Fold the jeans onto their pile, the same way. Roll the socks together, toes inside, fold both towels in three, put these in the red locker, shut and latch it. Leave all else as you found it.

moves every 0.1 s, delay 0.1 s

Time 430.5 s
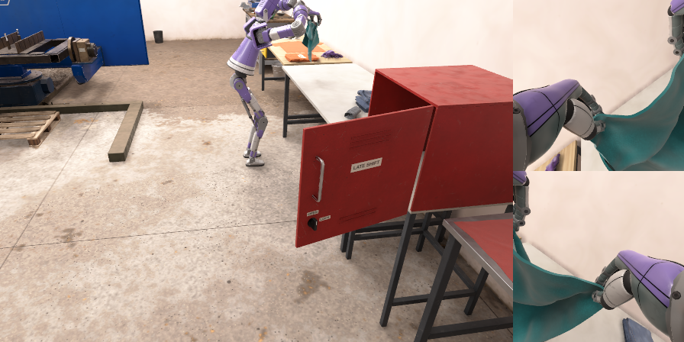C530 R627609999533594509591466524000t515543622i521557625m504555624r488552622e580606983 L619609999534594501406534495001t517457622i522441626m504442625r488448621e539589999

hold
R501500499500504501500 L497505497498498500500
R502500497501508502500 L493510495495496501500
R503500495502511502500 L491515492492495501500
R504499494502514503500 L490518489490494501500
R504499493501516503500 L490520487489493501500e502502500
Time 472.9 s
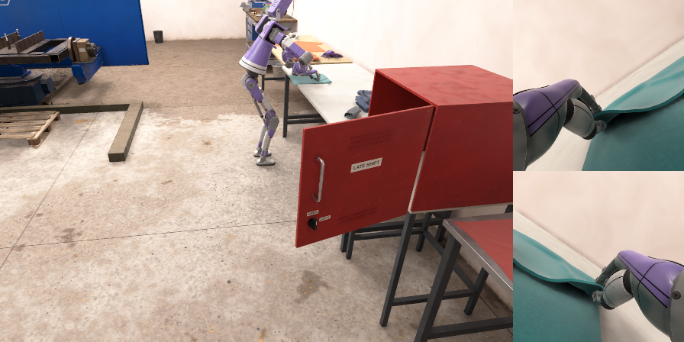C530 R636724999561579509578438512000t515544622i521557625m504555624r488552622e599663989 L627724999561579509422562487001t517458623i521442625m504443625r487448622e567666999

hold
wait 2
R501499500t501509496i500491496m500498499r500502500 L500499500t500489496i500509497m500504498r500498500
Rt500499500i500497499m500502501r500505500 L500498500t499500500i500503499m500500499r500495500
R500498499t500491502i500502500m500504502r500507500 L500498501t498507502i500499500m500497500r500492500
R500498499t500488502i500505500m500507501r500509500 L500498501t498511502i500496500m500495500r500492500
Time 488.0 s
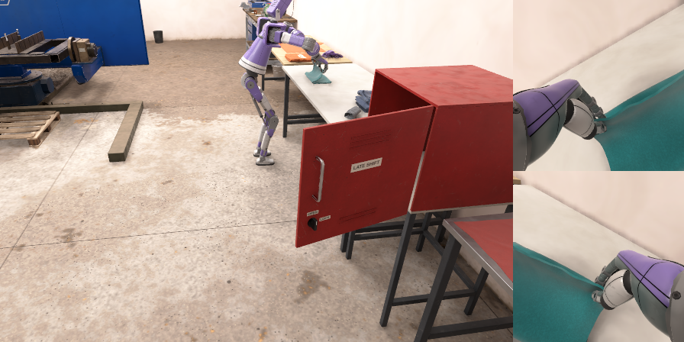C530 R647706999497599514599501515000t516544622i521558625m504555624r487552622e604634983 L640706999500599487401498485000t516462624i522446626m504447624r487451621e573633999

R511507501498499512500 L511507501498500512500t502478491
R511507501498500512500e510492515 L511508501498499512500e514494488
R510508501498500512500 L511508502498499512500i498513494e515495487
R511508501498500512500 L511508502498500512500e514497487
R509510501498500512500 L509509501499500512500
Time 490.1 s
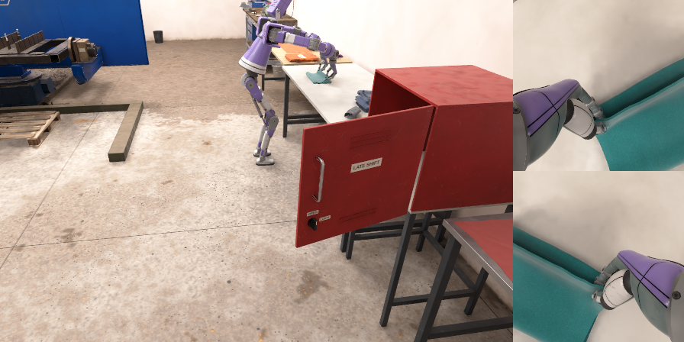C530 R658720999441581504580558513000t516543622i521557625m504555624r487554622e615639999 L651720999445581477420442487001t515462624i521446625m504447624r487449622e593640999

R502499500501500498500t499491502i500503500 L502499501500500498500t500501500i500497500m500496501r500493500
R502499501t499488501i500506500m500506501r500506500 L502499500t500508500i500491500m500492501r500492500
R503498500500501498500t500495501i500503501m500503501r500503500 L502499500501500498500t500503500i500497500m500497500r500498500
R508498501500501497500t500497500i500503500m500503500r500503500 L507497501501500497500t500505500i500495500m500495500r500495500
R513497502501500495500t500499500i500502500m500502500r500503500 L512497502501500495500t500502500i500498500m500498500r500497500
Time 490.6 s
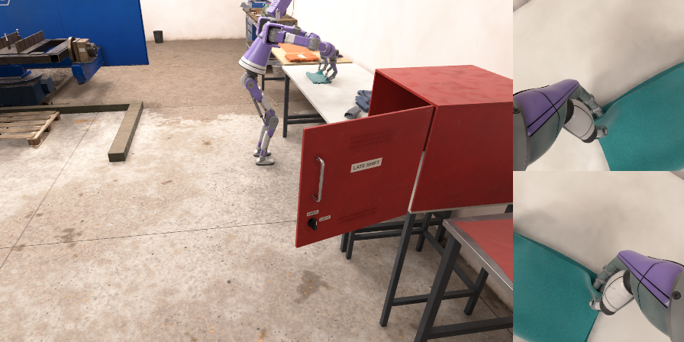C530 R660719999444583505583555512017t515531625i521562626m504562625r487563622e615639999 L653719999449583478417445487014t515467624i521438625m504438625r487439622e592639999

R515497503501500494500r500502500e502496504 L514497502501500494500t500503500m500497500r500497500
R516497502501500494500t500498500m500502500r500502500e502496504 L514497502501500494500t500503500i500498500r500498500e501496497
R516496503501500493500t500499500i500501500m500501500 L515497502501500493500t500502500e502496497
R515495502501500493500t500497500i500502500m500502500r500502500 L514494502501500493500t500502500i500497500m500498500r500498500
R508487501501500491500m500502500 L506487502501500491500t500502500m500498500r500498500
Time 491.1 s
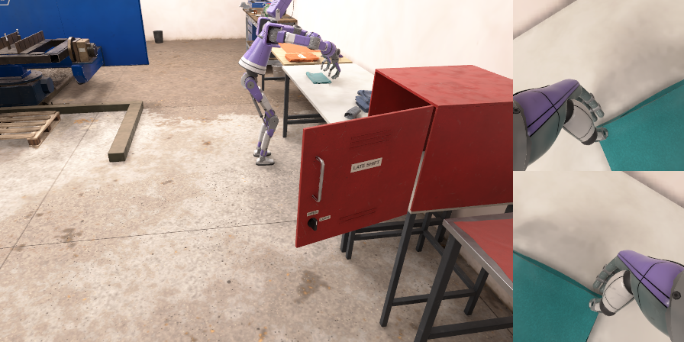C530 R669717999454589507588545514021t515529624i521565625m504565625r487566622e616638999 L661717999458589480412455486021t515471624i521435625m504435625r487435622e593638999

R501477500502500489500i500502500m500502500r500502500 L500476501502500489500t500503500i500498500m500497500r500497500
R497471500502500488500t500498500i500502500m500502500r500502500 L496471500502500488500t500503500i500498500
R496471500502500488500t500498500i500503500m500502500r500502500 L495471499502500488500i500498500m500498500r500498500
R497471500502500488500t500497500i500503500m500503500r500503500e494479479 L496472500501500488500t500503500i500497500m500497500r500497500e487479520
R496472499502500488500 L494472500502500488500
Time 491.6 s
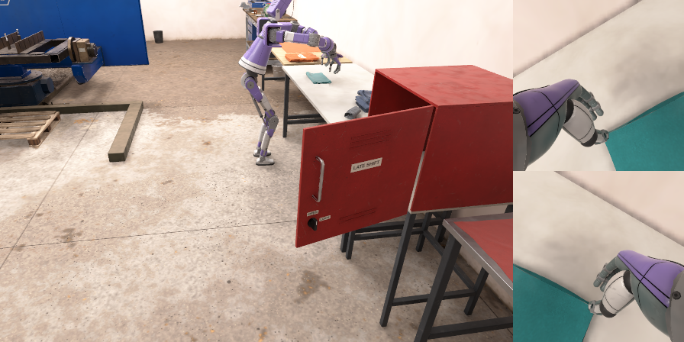C530 R669703999475596510596524515029t514525624i521569625m504569625r487569622e613628999 L660703999479596483404476485029t515475624i521431625m504431625r487431622e587628999

R486472497502500488500t501497500i500503500m500503500r500503500 L485472499502500488500t500503500i500497500m500497500r500497500
R477472495502500488500 L475472499501500488500t500503500
R472472494502500489500t500496500i500503500m500503500r500503500 L470472499501500488500t500503500i500497500m500497500r500497500
R471473494502500489500t500497500 L470472499502500489500
R472474494502499489500t500496500i500503500m500503500r500503500 L471473499502500490500t501503500i500497500m500497500r500497500
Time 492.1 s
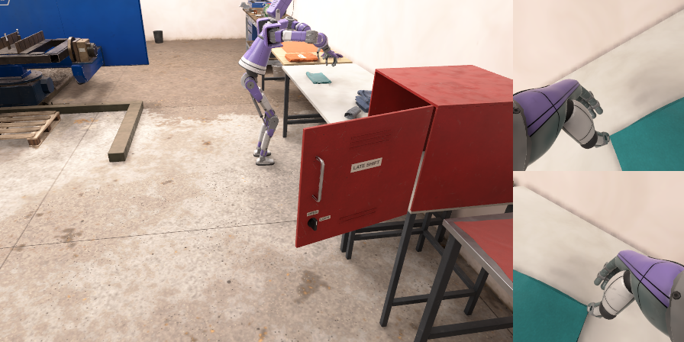C530 R659688999497599514599501515037t515521624i521573625m504573625r487574622e606621985 L649688999501599486401499484037t514479624i521427625m504427625r487426622e575621999

R475476494502499490500t500498500e484492479 L473476499502500490500e478493516
R484484497501500494500 L483485499501501494500t500502500e486494509
R494495499 L494496500
L500501501500500501500
L501501500
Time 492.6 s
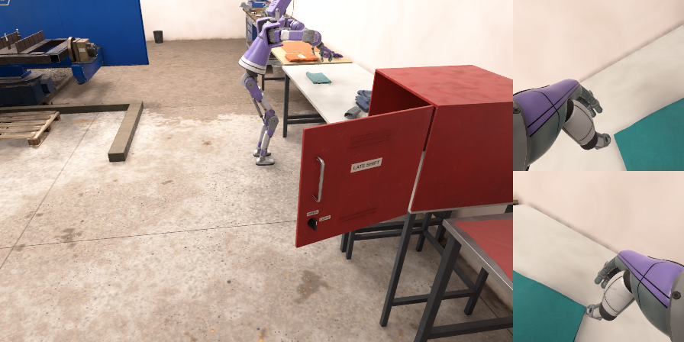C530 R652682999507599515598491515041t515519624i521575625m504575625r487575622e601619980 L642682999511599488402509484042t515481624i521425625m504425625r487424622e569619999

hold
hold
hold
R497506500500498497500
R492513500501496494500 L501500500501500501500
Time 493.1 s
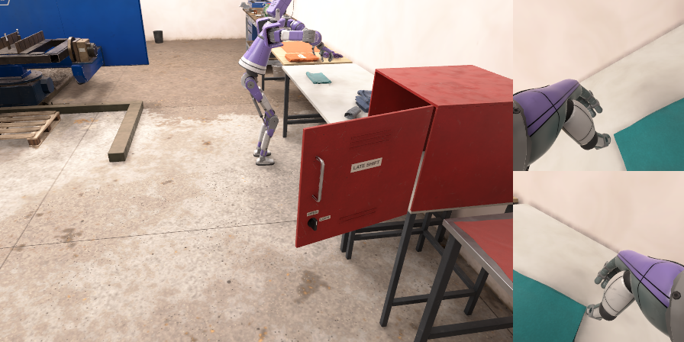C530 R652682999508599515598490516041t515519624i521575625m504575625r487575622e601620979 L642682999510599488402509484042t515481624i521425625m504425625r487424622e569619999

R486520499501494492500 L502500499501499501500
R482523498501492490500 L503500499502499501500
R480522498501491489500 L503501500502499502500
R479521498501492489500 L503500500502499502500
R477519499501492489500 L503500499502499502500
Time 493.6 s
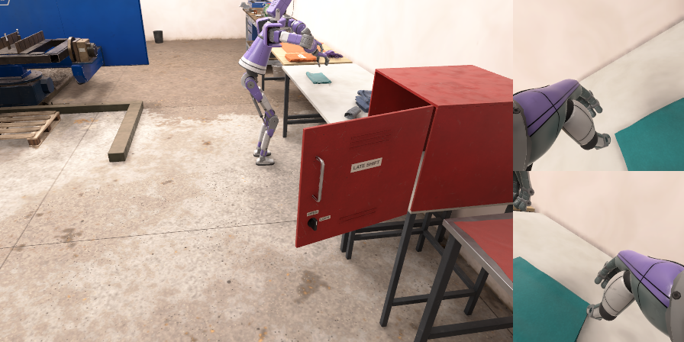C530 R643693999523596518592472529041t515519624i521575625m504575625r487575622e596630973 L643682999508599491402506483042t515481624i521425625m504425625r487424622e571618999

R475518499502491489500 L503500499501499502500
R475515498502491489500e485517489 L503500499501499502500
R474514498502492489500e486515490 L503500499502499502500
R472512498502492489500 L504500499502499502500
R471510497503493491500 L504500499502499501500
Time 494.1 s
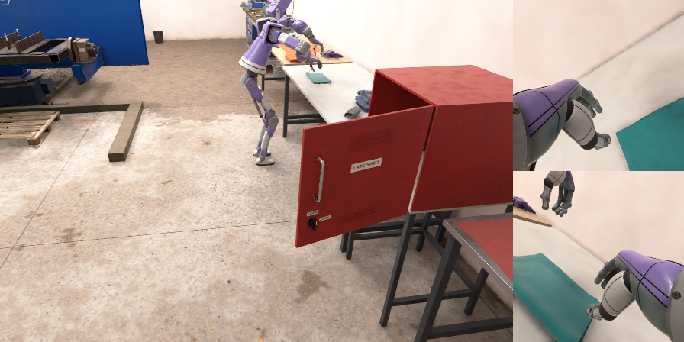C530 R630701999539588526579454541041t515519624i521575625m504575625r487576622e588640968 L645682999504600494402503481042t515481624i521425625m504425625r487424622e575617999

R468510497503493491500 L504500499503499501500
R467509497504493491500 L503500499503499502500
R464509497504492491500e483510491 L504500499503499502500
R463507497504492492500e485508493 L505500499502499502500
R469504498503494494500 L504500499502499502500
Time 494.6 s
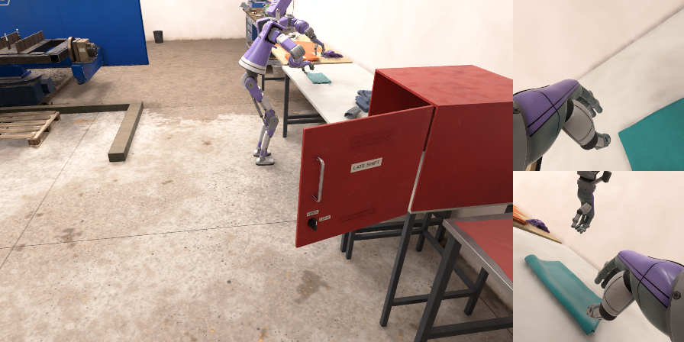C530 R612705999548580537564439547041t515519624i521575625m504575625r487576622e578646963 L647682999501600499402501480042t515481624i521425625m504425625r487424622e578617999

R477502499502496495500
R489501499 L501500500
hold
R500501500
hold
hold
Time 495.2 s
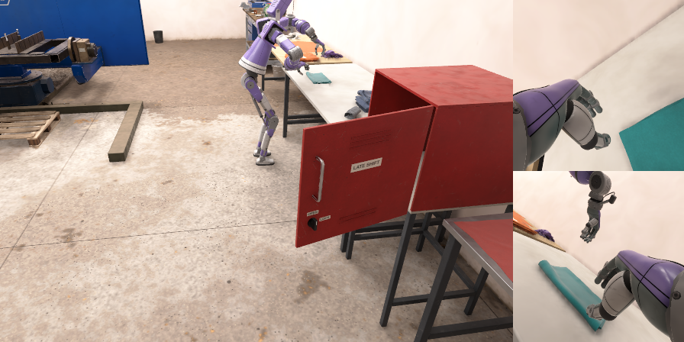C530 R606706999550577540560436548041t515519624i521575625m504575625r487576622e576648962 L648682999500600500402500479042t515481624i521425625m504425625r487424622e579616999

B500499500
B500497499
B501495499
B502493498
B502491498
B502489497
